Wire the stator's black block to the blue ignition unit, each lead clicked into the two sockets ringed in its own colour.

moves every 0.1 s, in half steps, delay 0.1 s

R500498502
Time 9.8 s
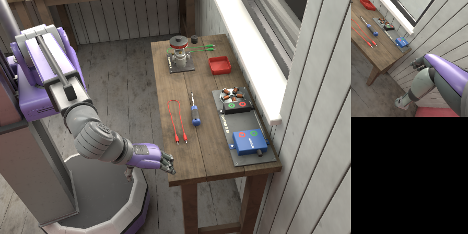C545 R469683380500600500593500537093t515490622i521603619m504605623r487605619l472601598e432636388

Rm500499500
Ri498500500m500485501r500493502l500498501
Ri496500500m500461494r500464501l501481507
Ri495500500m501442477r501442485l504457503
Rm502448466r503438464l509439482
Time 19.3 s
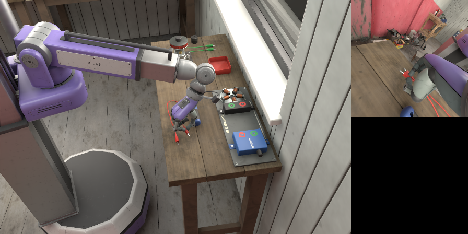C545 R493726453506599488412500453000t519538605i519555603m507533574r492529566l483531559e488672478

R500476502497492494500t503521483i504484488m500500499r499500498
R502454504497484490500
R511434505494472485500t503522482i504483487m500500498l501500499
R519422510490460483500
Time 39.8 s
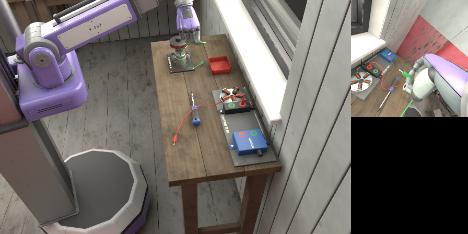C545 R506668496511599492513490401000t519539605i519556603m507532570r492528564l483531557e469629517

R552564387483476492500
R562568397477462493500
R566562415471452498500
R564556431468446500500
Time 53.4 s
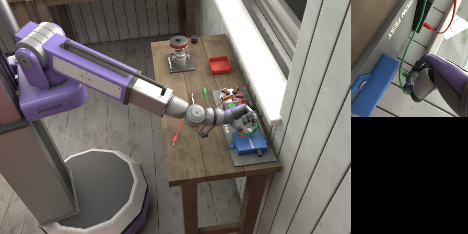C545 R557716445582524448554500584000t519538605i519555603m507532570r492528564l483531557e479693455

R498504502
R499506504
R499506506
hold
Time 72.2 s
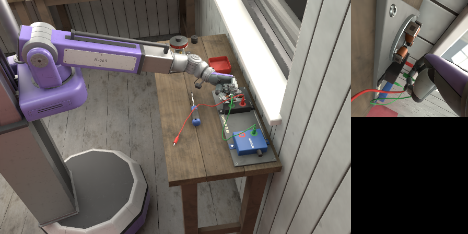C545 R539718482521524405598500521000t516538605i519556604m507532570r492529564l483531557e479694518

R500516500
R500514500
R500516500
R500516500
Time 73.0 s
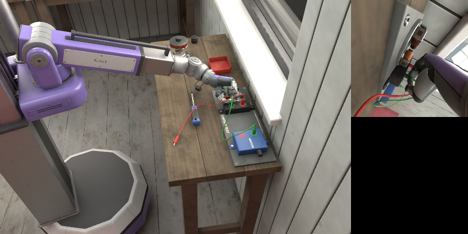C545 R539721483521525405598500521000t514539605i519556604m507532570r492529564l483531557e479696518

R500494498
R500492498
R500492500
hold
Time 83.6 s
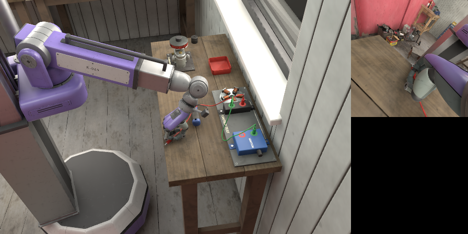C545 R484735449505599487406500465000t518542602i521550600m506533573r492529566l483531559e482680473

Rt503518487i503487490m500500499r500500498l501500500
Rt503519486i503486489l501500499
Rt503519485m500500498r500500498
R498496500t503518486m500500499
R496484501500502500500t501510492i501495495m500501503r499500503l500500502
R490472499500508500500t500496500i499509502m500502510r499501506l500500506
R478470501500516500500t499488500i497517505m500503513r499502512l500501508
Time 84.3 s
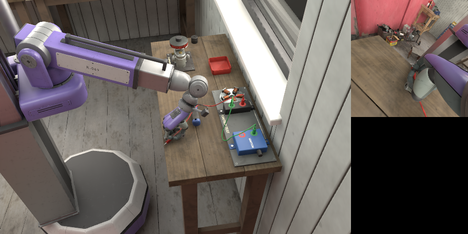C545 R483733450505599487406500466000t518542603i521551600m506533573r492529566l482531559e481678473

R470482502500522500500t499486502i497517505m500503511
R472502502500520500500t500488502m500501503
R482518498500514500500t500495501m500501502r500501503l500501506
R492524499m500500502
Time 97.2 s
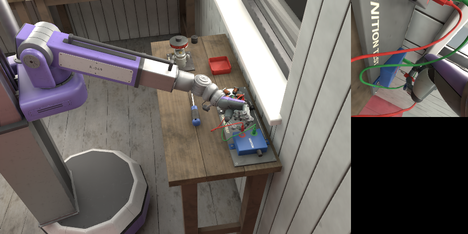C545 R544716443517528406598500518000t518539604i519556604m507533570r492529563l483531557e484691486

R498508500
R498506500
R500506500
R500506502
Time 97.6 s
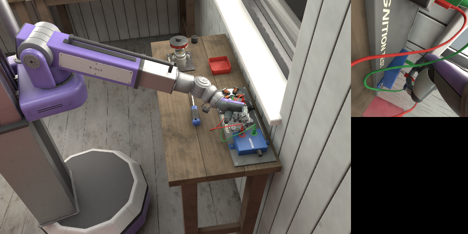C545 R544718443517528406598500518000t518539604i519556604m507533570r492529563l483531557e484692486

R501506504
R501506506
R501504506
hold
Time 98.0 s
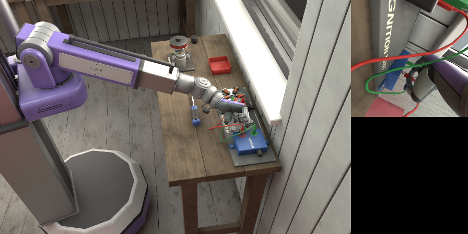C545 R544719443517528405598500517000t517539604i519556604m507533570r492529563l483531557e485693486

hold
R500502502
hold
hold
hold
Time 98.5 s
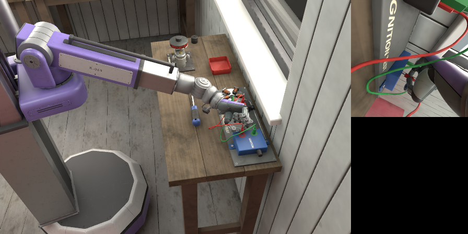C545 R544719444517528405598500518000t517539604i519556604m507533570r492529563l483531557e485693486

hold
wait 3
R500506502
R500512502
R500516502
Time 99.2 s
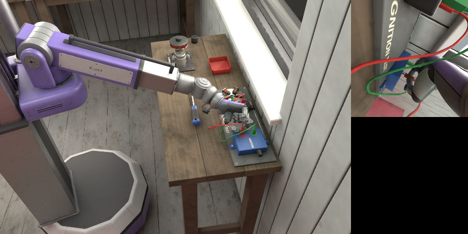C545 R544720444517528405598500518000t517539604i519556604m507533570r492529563l483531557e485694486

R500516502
R500518502
R500520500
R500516500
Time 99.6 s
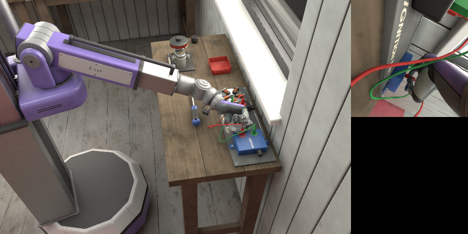C545 R544722444517528405598500518000t515539604i519556605m507533570r492529563l483531557e485696487

Rt505520484i505480482
R500506500
R500502500
R500498500
R500494500
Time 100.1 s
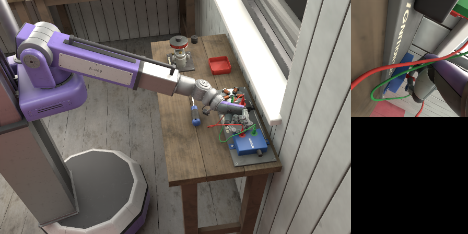C545 R544722444517528406598500517000t515539604i519556604m507533570r492529563l483531557e485696487

hold
hold
R498500500
R498504500
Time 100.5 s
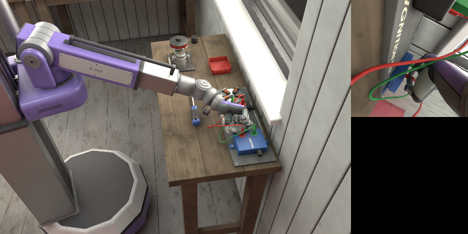C545 R544722444517528405598500518000t516538605i519556604m507533570r492529563l483531557e485695487

hold
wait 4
Rt502512492i502489492
R498506500t501500500i500501500r499500500l499500500
Rt500499500r500500501l501500500
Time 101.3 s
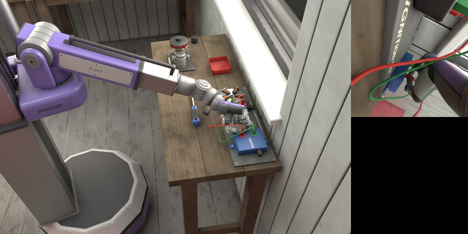C545 R544722444517528406598500518000t515538605i520556604m507533570r492529563l482531556e485696486

R498502500r501500500l501500500
Rt500499500i499501500r501500500l501500500
R500496500t500498500r500500499
R497494510t500494500i499505501m500500501r499500500l500500501
R495490523t501492500i499510502m500502505r499501505l500501505
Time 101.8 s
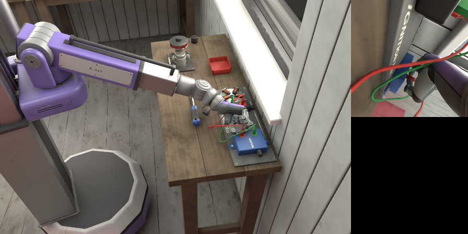C545 R544722444517528406598500518000t516536605i519558604m507533570r493529564l483531556e485696487

R494470531t502493501i499509501m499501510r499501506l500499507
R492444531t501497500i499505500m499502512r499502511l500501507
R488416518502500502500t501499499i500501499m500500508l500500507
R482396504508500501500m500502507r499502507l500502508
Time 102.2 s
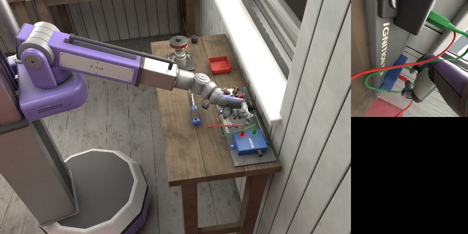C545 R543715450517528406598500518007t517529605i518567605m506534581r492530573l482531563e483687492

R465394494518500502500i500499500m500501503
R450408490525500505500m500501503l500501502
R450436490525500505500m500501502l500501502
R465462492519500504500
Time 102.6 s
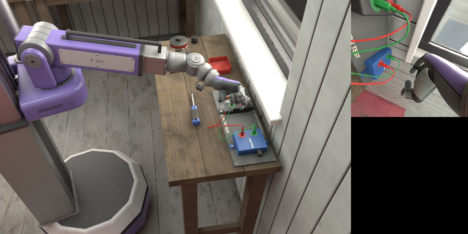C545 R535695449516541410598500518007t517529604i518567605m507535585r491532578l482532569e474666488

R481484496
R494494497504502499500
hold
hold
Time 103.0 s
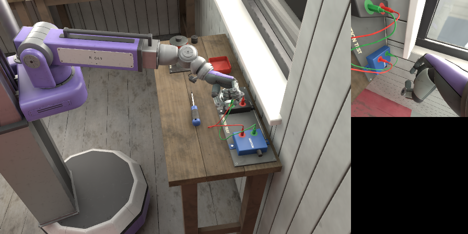C545 R532692449515547413598500517008t517529604i518567605m507536586r491532578l482532570e472663487

hold
hold
hold
hold
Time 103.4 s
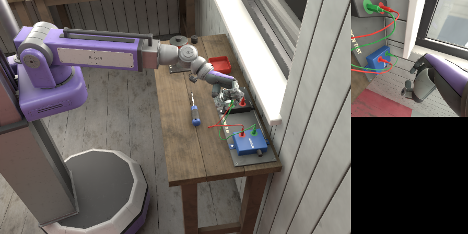C545 R532692449515547413599500517008t517529604i518567605m507536586r491532578l482532570e472663487

hold
hold
hold
hold
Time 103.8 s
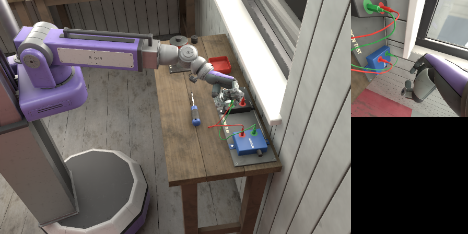C545 R532693449515547413599500517008t517529604i518567605m507536586r491532578l482532570e472663487

hold
R498498500
done
